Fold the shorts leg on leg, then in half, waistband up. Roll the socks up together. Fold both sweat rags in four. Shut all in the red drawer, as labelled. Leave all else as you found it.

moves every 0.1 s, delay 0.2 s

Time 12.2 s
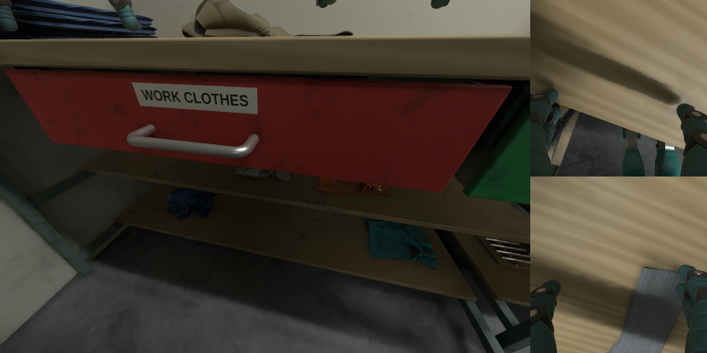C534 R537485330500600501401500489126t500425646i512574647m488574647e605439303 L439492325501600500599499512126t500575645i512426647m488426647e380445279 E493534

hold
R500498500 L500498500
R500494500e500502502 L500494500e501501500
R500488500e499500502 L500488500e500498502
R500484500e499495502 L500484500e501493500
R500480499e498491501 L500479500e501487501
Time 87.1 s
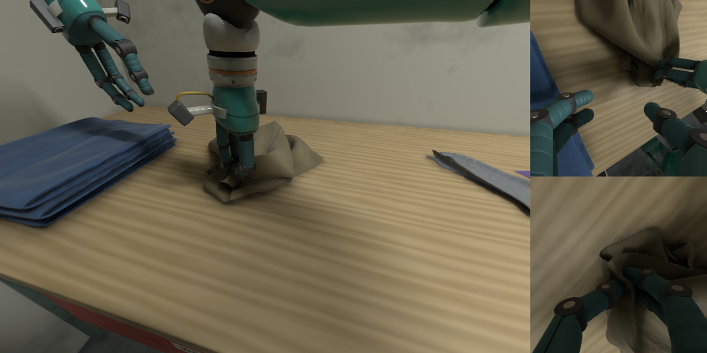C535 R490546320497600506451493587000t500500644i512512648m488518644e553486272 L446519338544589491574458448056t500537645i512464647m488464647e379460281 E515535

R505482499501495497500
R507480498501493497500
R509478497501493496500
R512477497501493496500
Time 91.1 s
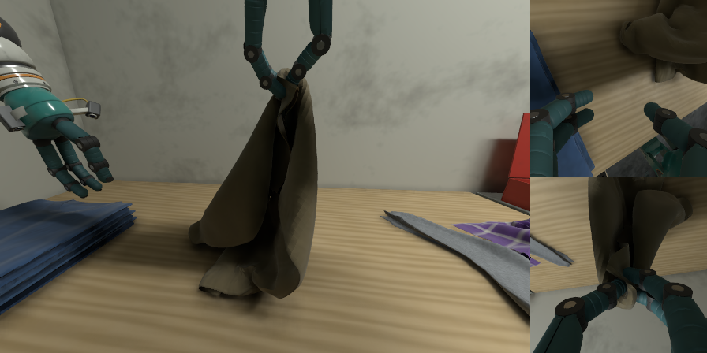C517 R510487317515587548404501528000t500502643i512512648m488518644e574445277 L430524326545589499582458460056t500537645i512464647m488464647e372466259 E506516

hold
hold
hold
hold
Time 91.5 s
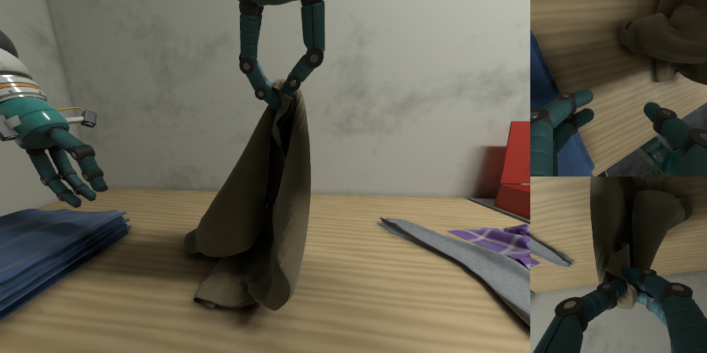C515 R508488317514587548404501527000t500502643i512512648m488518644e573446278 L428525325545589500582458462056t500537645i512464647m488464647e372467257 E505515

hold
hold
R501493502502499500500
R501486504504498500500
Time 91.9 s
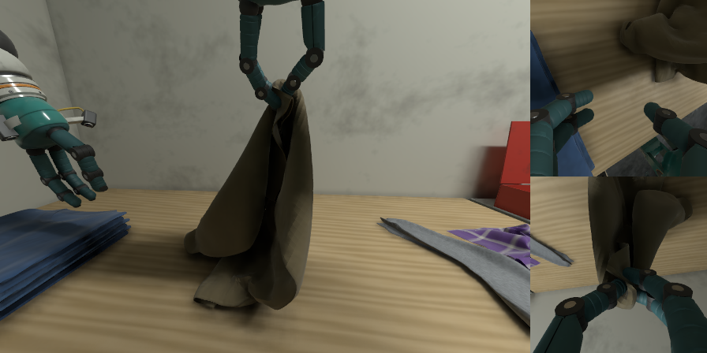C515 R508488317514587548404501527000t500502643i512512648m488518644e573446278 L428525325545589500582458462056t500537645i512464647m488464647e372467257 E505515

R502478505507497499500
R502472507508497499500
R503469508509497499500
R503469508509497498500
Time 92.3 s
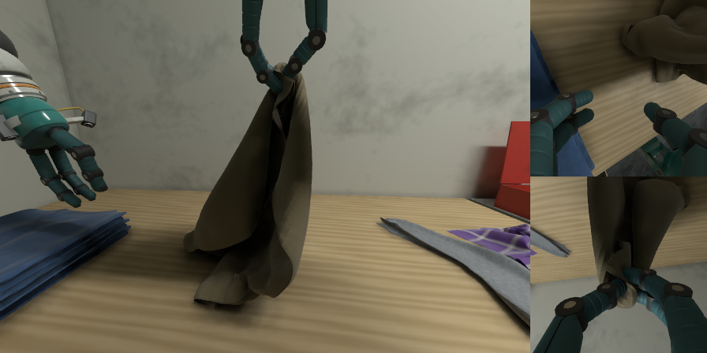C515 R509481319513583554403500523000t500502643i512512648m488518644e574444277 L428525325545589500582458462056t500537645i512464647m488464647e372467257 E505515

R503469507510496498500
R503469508510496499500
R503470508509497499500
R503470508509497498500
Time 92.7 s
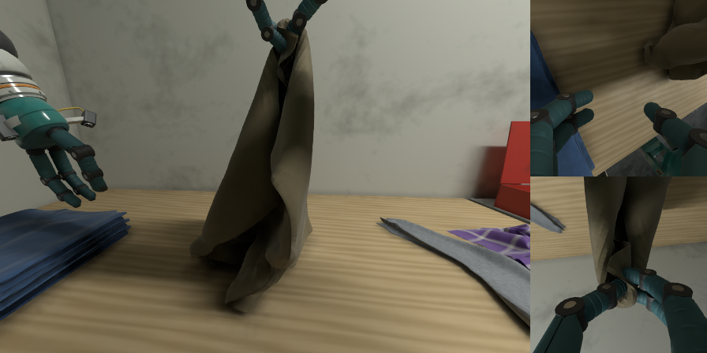C515 R510467323512574566402499518000t500502643i512512648m488518644e575438274 L428525325545589500582458462056t500537645i512464647m488464647e372467257 E505515

R502469508509496498500
R502469507510496499500e505487491
R503470507510496499500
R503470507509497499500
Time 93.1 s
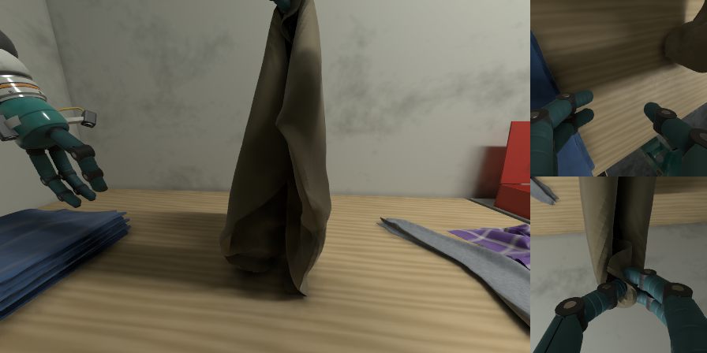C515 R511454327509565575401499513000t500502643i512512648m488518644e577433272 L428525325545589500582458462056t500537645i512464647m488464647e372467257 E505515

R503471508507497499500
R502469508507497499500
R503469508507498500500
R503469507507498500500
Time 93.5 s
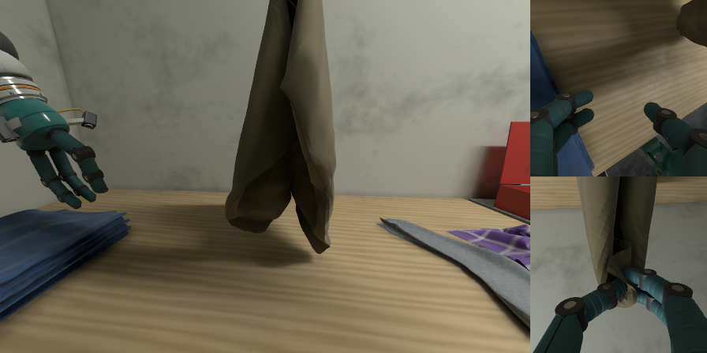C515 R516440332507555583400500508000t500502643i512513648m488518644e582428269 L432525327545589499582458462056t500537645i512464647m488464647e375467258 E505515

R503469507507498500500
R503470508507498500500
R503470508507498500500
R503469507507498500500
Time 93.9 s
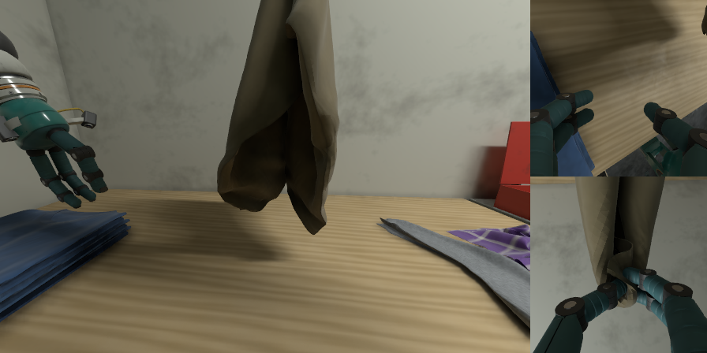C515 R514431332505547588400499506000t500502643i512513648m488518644e579429264 L428528324545589499582458461056t500537645i512464647m488464647e371470257 E505515

R503469507507498499500e498490494
R503471507506498499500e499491494
R502476506505499500500e500494495
R502482504504499500500
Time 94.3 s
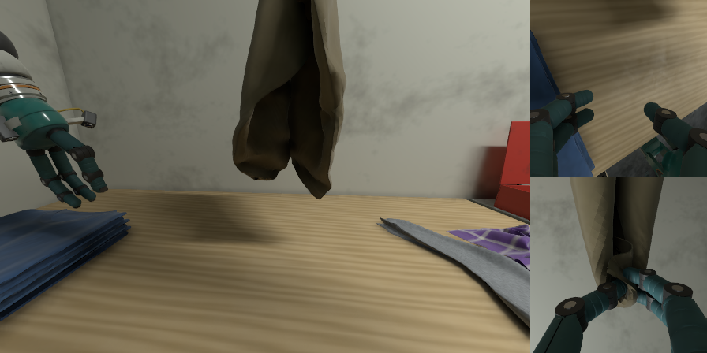C515 R515417336503538592400500503000t500502643i512513648m488518644e578425262 L428528324545589499582458461056t500537645i512464647m488464647e371470257 E505515

R501490502
hold
hold
hold
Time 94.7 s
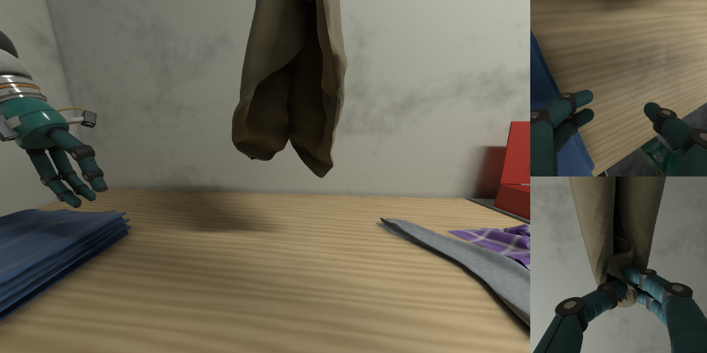C515 R516411337502535594400500502000t500502643i512513648m488518644e578423260 L428528324545589499582458461056t500537645i512464647m488464647e371470257 E505515

hold
hold
hold
hold
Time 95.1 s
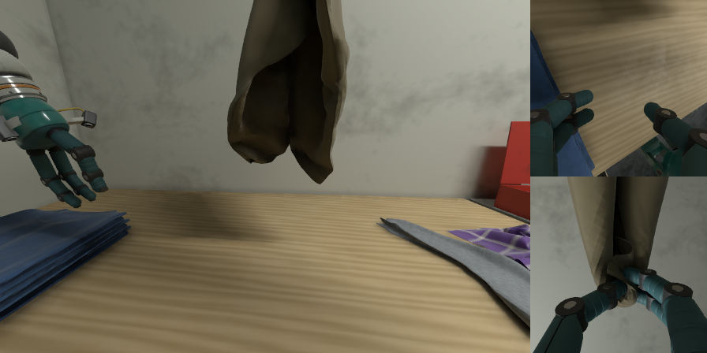C515 R516411337502535594400500502000t500502643i512513648m488518644e578423260 L428528324545589499582458461056t500537645i512464647m488464647e371470257 E505515

E499497
E494480
E486457
E480440
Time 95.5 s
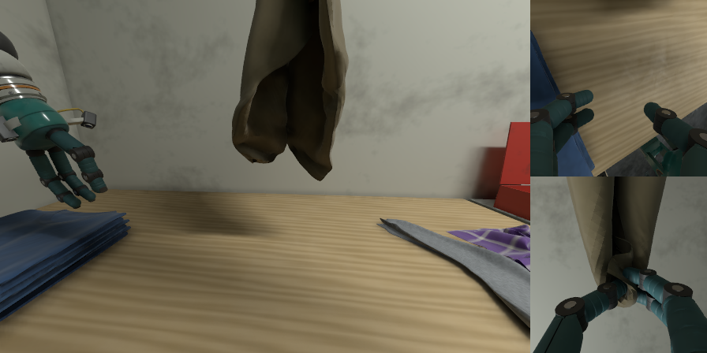C515 R516411337502535594400500502000t500502643i512513648m488518644e578423260 L428528324545589499582458461056t500537645i512464647m488464647e371470257 E505515

E481445
hold
hold
hold
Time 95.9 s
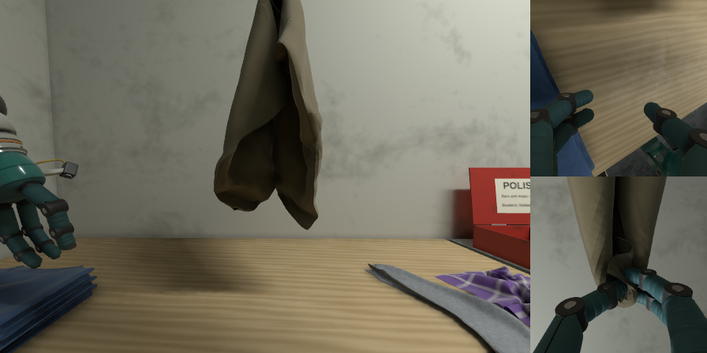C503 R509414337495535594400500494000t500502643i512513648m488518644e576427265 L422531318545589503585458467056t500537645i512464647m488464647e370473246 E500501

hold
hold
hold
hold
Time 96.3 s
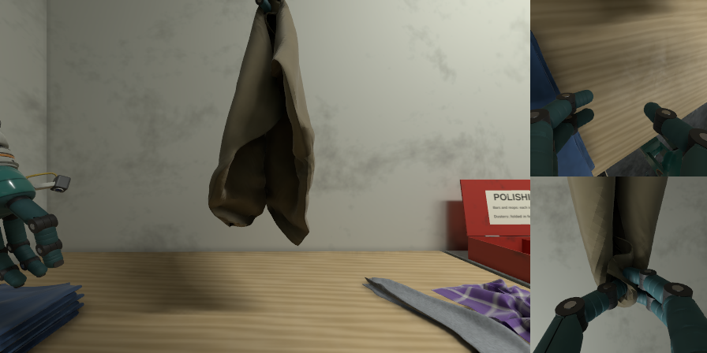C500 R504417340490535593401500489000t500502643i512513648m488518644e575429272 L418534317545589505586458471056t500537645i512464647m488464647e370476243 E500500

hold
hold
hold
hold
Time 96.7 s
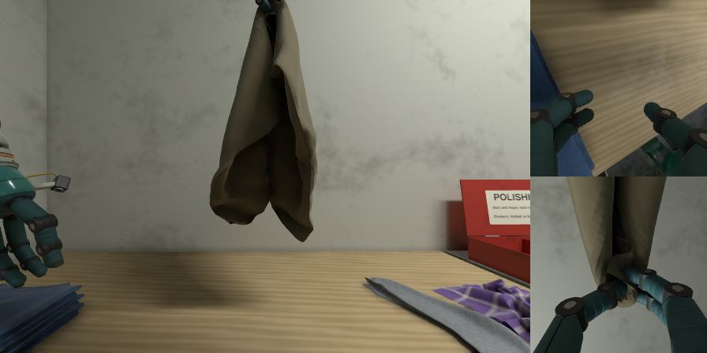C500 R504417340490535593401500489000t500502643i512513648m488518644e575429272 L418534317545589505586458471056t500537645i512464647m488464647e370476243 E500500

hold
hold
hold
hold
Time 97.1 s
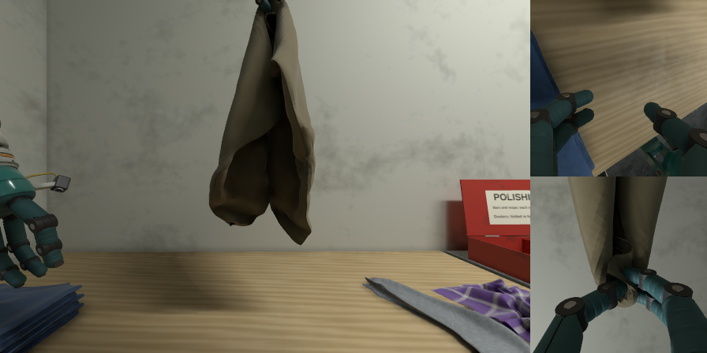C500 R504417340490535593401500489000t500502643i512513648m488518644e575429272 L418534317545589505586458471056t500537645i512464647m488464647e370476243 E500500

hold
hold
hold
hold
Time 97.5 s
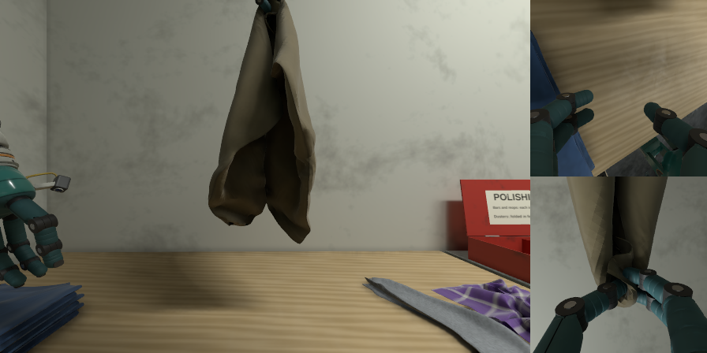C500 R504417340490535593401500489000t500502643i512513648m488518644e575429272 L418534317545589505586458471056t500537645i512464647m488464647e370476243 E500500

hold
hold
hold
hold
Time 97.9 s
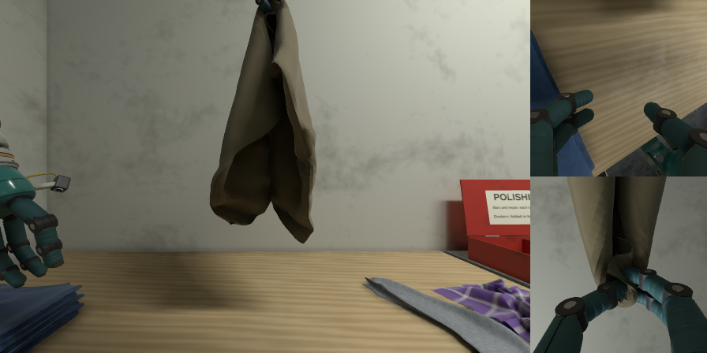C500 R504417340490535593401500489000t500502643i512513648m488518644e575429272 L418534317545589505586458471056t500537645i512464647m488464647e370476243 E500500

hold
hold
hold
hold
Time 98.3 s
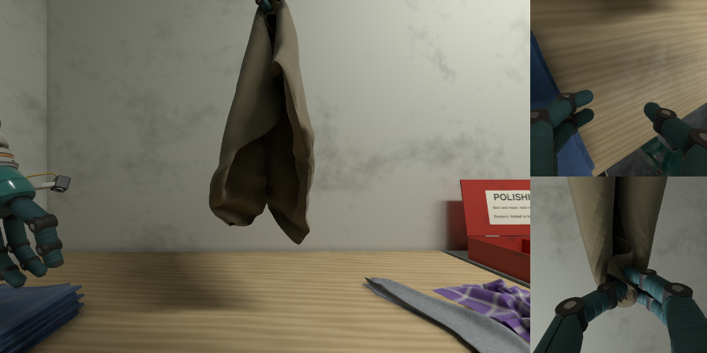C500 R504417340490535593401500489000t500502643i512513648m488518644e575429272 L418534317545589505586458471056t500537645i512464647m488464647e370476243 E500500

hold
hold
hold
hold
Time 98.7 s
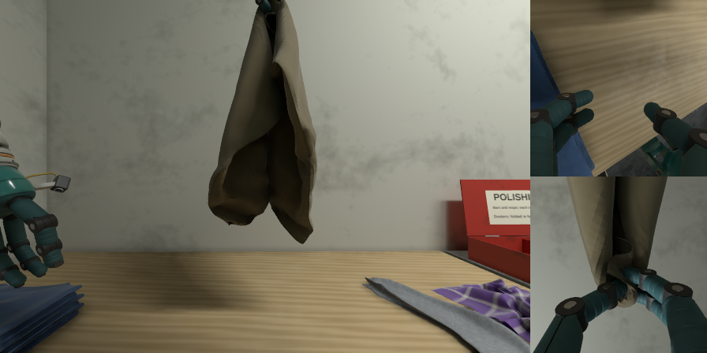C500 R504417340490535593401500489000t500502643i512513648m488518644e575429272 L418534317545589505586458471056t500537645i512464647m488464647e370476243 E500500

hold
hold
hold
hold
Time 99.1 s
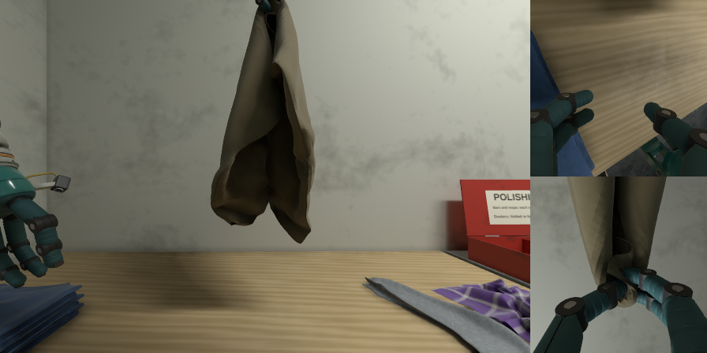C500 R504417340490535593401500489000t500502643i512513648m488518644e575429272 L418534317545589505586458471056t500537645i512464647m488464647e370476243 E500500

hold
hold
hold
hold
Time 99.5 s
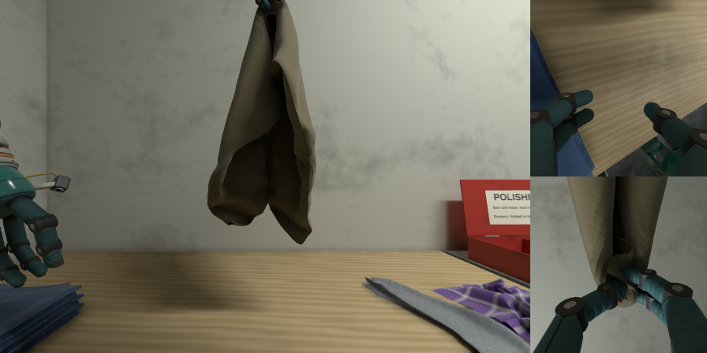C500 R504417340490535593401500489000t500502643i512513648m488518644e575429272 L418534317545589505586458471056t500537645i512464647m488464647e370476243 E500500

hold
hold
hold
hold
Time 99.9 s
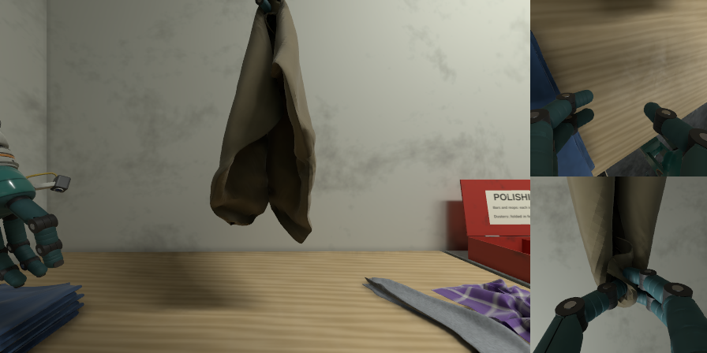C500 R504417340490535593401500489000t500502643i512513648m488518644e575429272 L418534317545589505586458471056t500537645i512464647m488464647e370476243 E500500

L502493503501499497500t500503501i500497500m500497500
L505486506503497495500t500512501i500488500m500488500
L507479508504496492500t500512500
L509474510505495490500
L510472511505494489500
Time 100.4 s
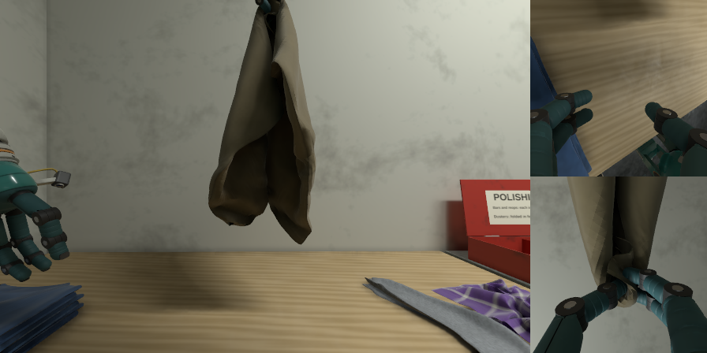C500 R504417340490535593401500489000t500502643i512513648m488518644e575429272 L419531318548587508585456472062t500541646i512461647m488461647e370475242 E500500

L511472511505494488500t500501500
L510473511505494488500
L511473511506494489500
L512474510506494489500
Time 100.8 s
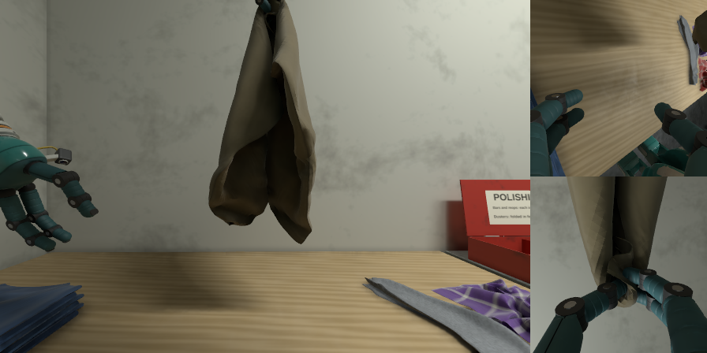C500 R504417340490535593401500489000t500502643i512513648m488518644e575429272 L424518324562576520578443476080t500549645i512452647m488453647e369474240 E500500

L512475509505494488500
L511477509505494488500
L512477509505494489500
L513478509503494489500
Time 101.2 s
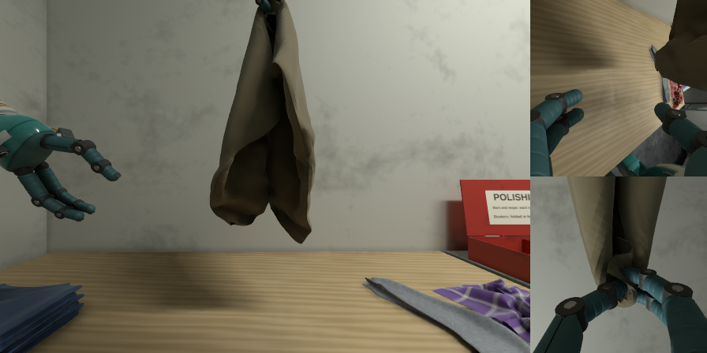C500 R504417340490535593401500489000t500502643i512513648m488518644e575429272 L429506329571563532570432477080t500549646i512452647m488453647e368474238 E500500

L513479508501493488500
L513479508499492487500
L513479508497492487500e501497501
L514480508496492487500
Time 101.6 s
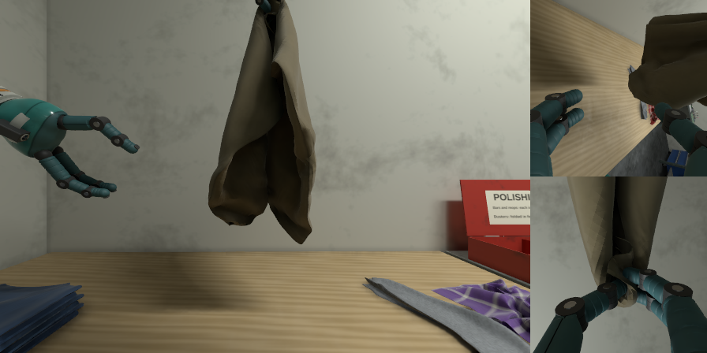C500 R504417340490535593401500489000t500502643i512513648m488518644e575429272 L434497332576550540561423480080t500549646i512452647m488453647e368474237 E500500

L515480508496492487500
L515482507495492487500
L515481507495493487500
L516482506496492487500
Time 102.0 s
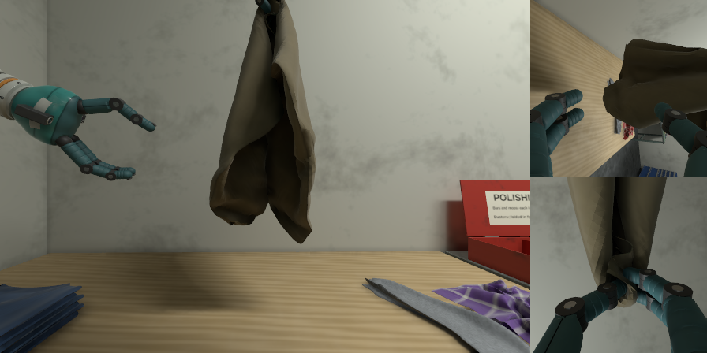C500 R504417340490535593401500489000t500502643i512513648m488518644e575429271 L440489336580537548546412491080t500549646i512452647m488453647e368474238 E500500

L517483506496492487500
L516484506496492487500
L516485506496492487500
L513488504497494490500
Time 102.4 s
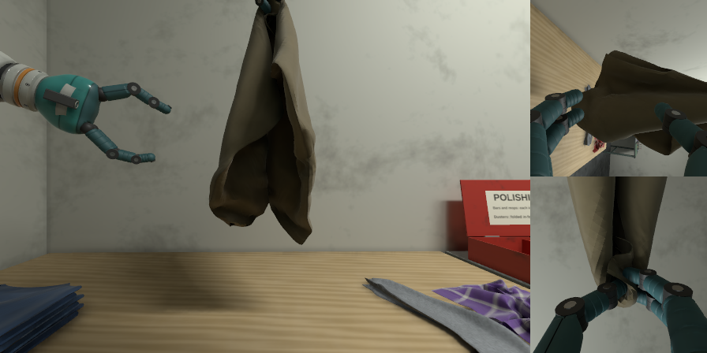C500 R504417340490535593401500489000t500502643i512513648m488518644e575429271 L447480339580525555529404502080t500549646i512452647m488453647e369474240 E500500

L509491502498496493500
L505495501498498496500
hold
hold
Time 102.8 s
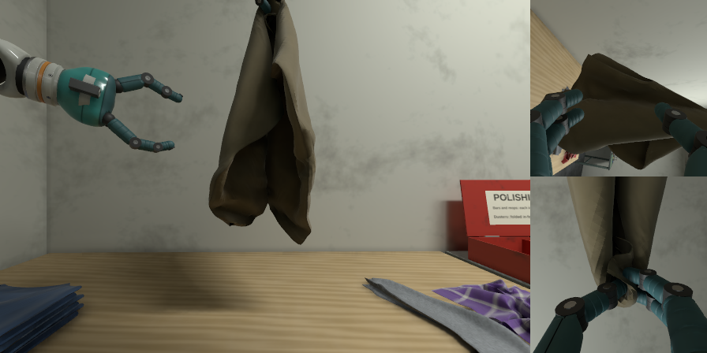C500 R504417340490535593401500489000t500502643i512513648m488518644e575429271 L453475342578515561513401508080t500549646i512452647m488453647e370473241 E500500

hold
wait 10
R500500499499501503500 L499500499
R501500499497502505500 L498501499
R502500500495504508500 L497501499
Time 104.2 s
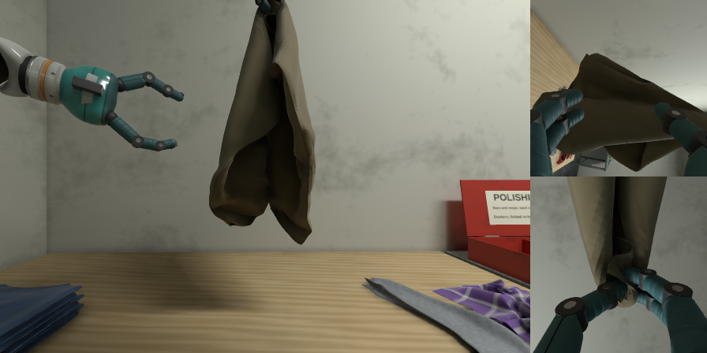C500 R504417340490535593401500489000t500502643i512513648m488518644e575429271 L453474342577515561512401510080t500549646i512452647m488453647e370472242 E500500

R502500500494505510500 L497501499
R502500499493505510500 L497501498
R502501499493505510500 L497501498
R502500499493506510500 L496501498
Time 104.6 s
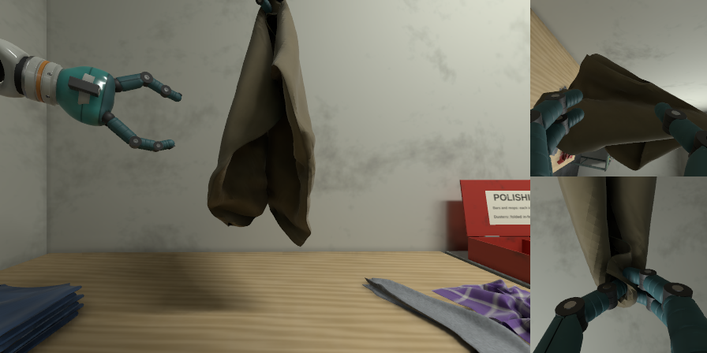C500 R505417340491541591401487496000t500502643i512513648m488518644e573429272 L452475341577515562512401509080t500549646i512452647m488453647e369473240 E500500

R503501500493506510500 L496501498
R502500500493505511500 L497501498
R503501500493505511500 L497500498
R503501499493505510500 L497500498
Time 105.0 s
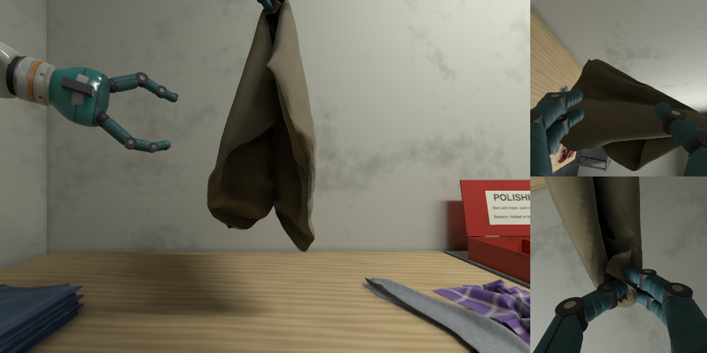C500 R505418340491549587404474505000t500502643i512513648m488518644e571429272 L450475341577515562512401510080t500549646i512452647m488453647e369473239 E500500

R503501499493505510500 L497501498
R503500500493506510500 L496501498
R502500500493506510500 L496501498
R502500499493505510500 L496501498
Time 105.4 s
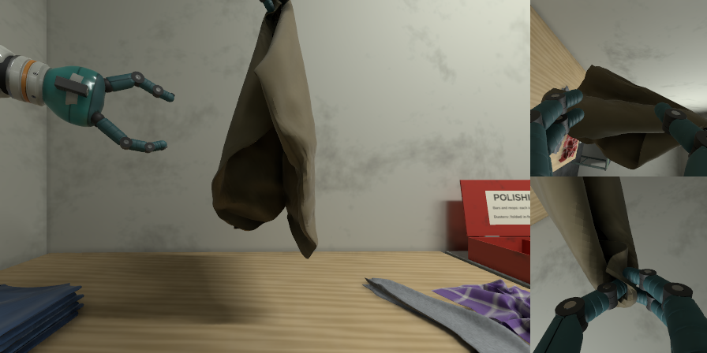C500 R507419340489558581410459518000t500502643i512512648m488518644e569429273 L449476340577515561512401510080t500549646i512452647m488453647e368473238 E500500

R503501499493505511500 L497501498500499500500
R504501500494506511500 L497501498
R503501500493506510500 L497501498
R503501500493505510500 L496501498
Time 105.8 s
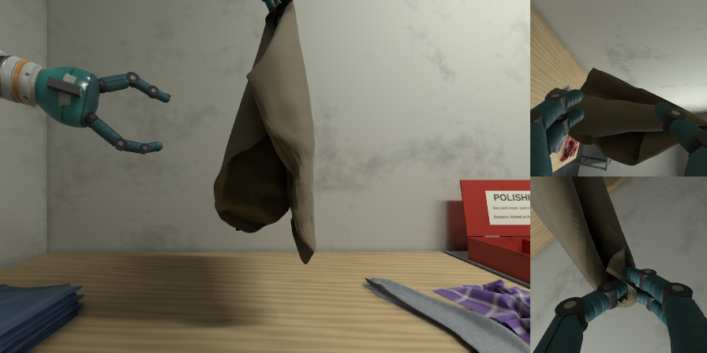C500 R508420340486564575418450528000t500502643i512512648m488518644e568430273 L447476339577515562512401510080t500549646i512452647m488453647e368473237 E500500

R503500499493505510500 L496500498
R503500499493506510500 L497501498
R503500500493505510500 L497501498
R503501500493505511500 L496501499
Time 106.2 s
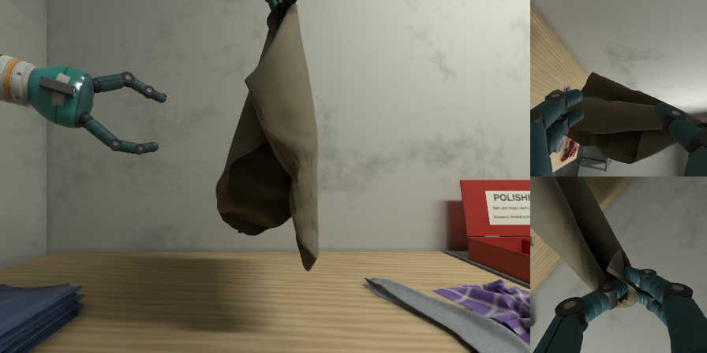C500 R509420340482570569429442541000t500502643i512512648m488518644e568430273 L446476338577515562512401510080t500549646i512452647m488453647e367474235 E500500

R503502500493506511500 L496500499
R503501500493506510500 L496501498
R503500499493505510500 L497501498
R503501499493505510500 L497501498
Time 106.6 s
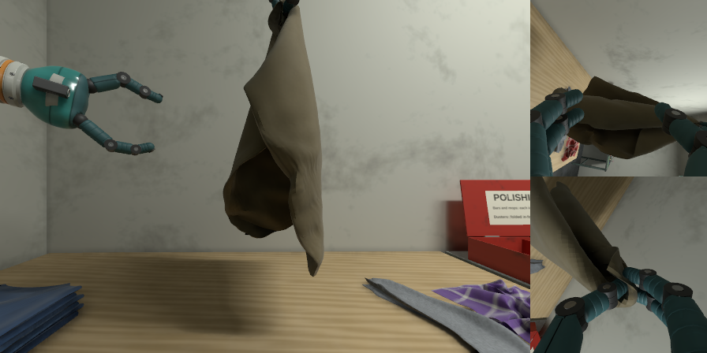C500 R510421340475575562445437554000t500502643i512512648m488518644e568431274 L444477338577515562512401510080t500549646i512452647m488453647e366474234 E500500

R504501500493505510500 L497501498
R503501500493505510500 L496501498
R503501499493505510500 L496500498
R503501500493506510500 L496501498
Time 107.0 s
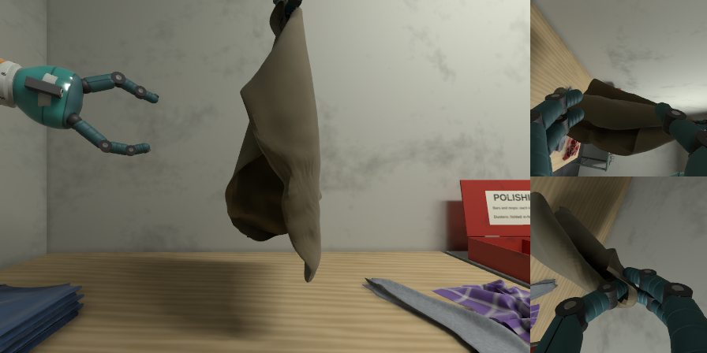C500 R511422339469577556457436564000t500502643i512512648m488518644e568432275 L443477337577515562512401510080t500549646i512452647m488453647e366474233 E500500

R503501500493506511500e507502500 L497501498
R503501499493505511500 L497501498
R504501499493505510500 L497500498
R504501500493505510500 L496501498
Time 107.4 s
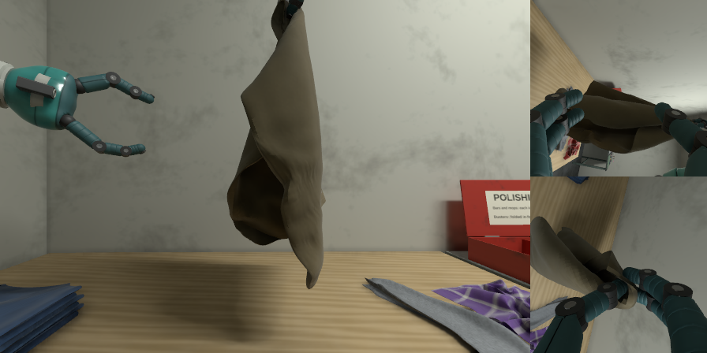C500 R512423339462577550473438574000t500502643i512512648m488518644e570433275 L441478336577515562512401510080t500549646i512452647m488453647e366474231 E500500

R503501500493505510500 L496501498
R503501500493505510500 L497501499
R504501499493506511500 L497501498
R504502500492506511500 L496501498
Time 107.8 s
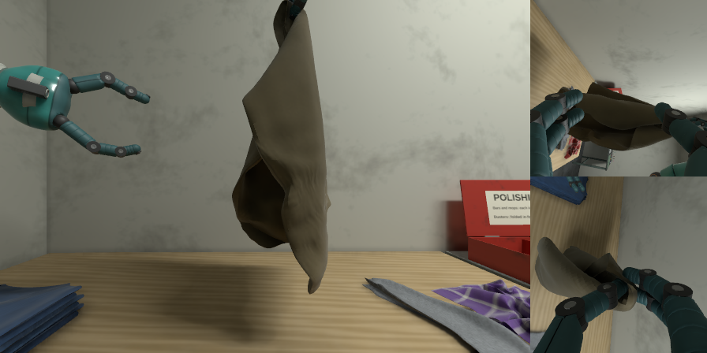C500 R514424339454576545487444582000t500502643i512512648m488518644e573435276 L440478335577515562512401510080t500549646i512452647m488453647e365474230 E500500

R503501499492505510500 L497500498
R503501499493505510500 L496500499
R503501499493505510500 L496501498
R504502500493505510500 L497501498
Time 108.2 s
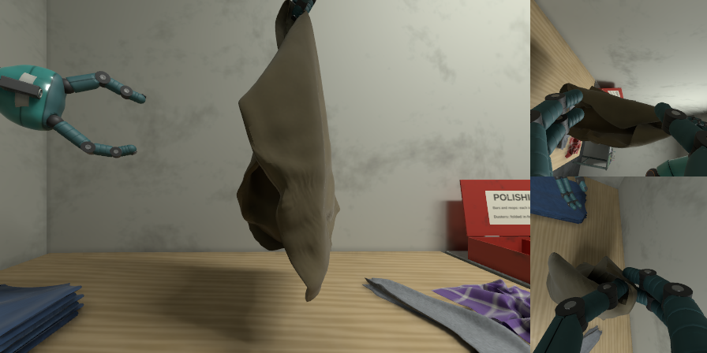C500 R515424339445573540504455589000t500502643i512512648m488518644e577439278 L438478334577515562512401510080t500549646i512452647m488453647e365474229 E500500

R503501500493505511500 L497501498
R503502500493505511500 L496501498
R503502499493505510500 L496501498
R504502499492506510500 L497501498
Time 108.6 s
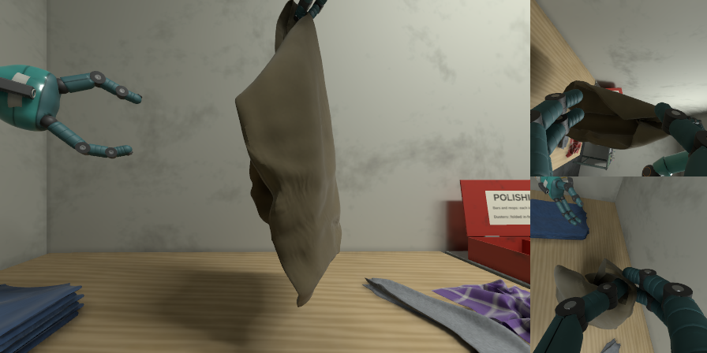C500 R516425339436568537518466592000t500502643i512512648m488518644e581444279 L437479333577515562512401510080t500549646i512452647m488453647e364474227 E500500

R503501499493506510500 L497501498
R503502499493505510500 L497501498
R503501499493505511500 L496500498
R504501500492505511500 L496501498
